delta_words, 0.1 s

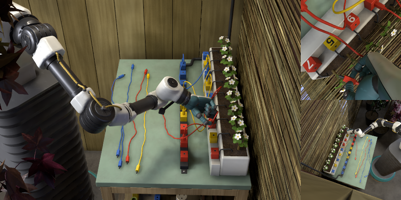R 203 1052 1078, 58 30 -76, 62 43 65, 1, tips 19 35 106, 19 57 108, 7 45 63, -10 43 56, -22 41 51. Base. Camera 1242, -2 65 76, 100 4 0

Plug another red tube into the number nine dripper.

R right 12 up 20 away 37 tipaway 6 ccw 1 tipright 15 close 1t502522485i505478485m500500500r500500500l500500501 B500500500
